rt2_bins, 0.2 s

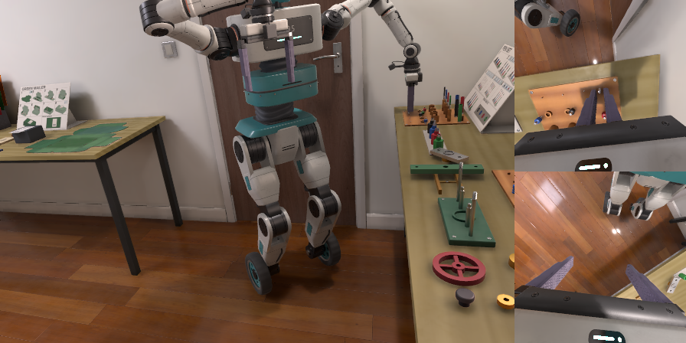R 388 -209 1076, 0 0 -100, 0 100 0, 128. L 105 628 770, 0 0 -100, -74 67 0, 17. Base. Camera 1389 -687 1264, -86 34 -39, 42 90 -13

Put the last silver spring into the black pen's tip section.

0 128 128 128 128 128 128 0 128 128 128 128 128 128 255 128 128 128
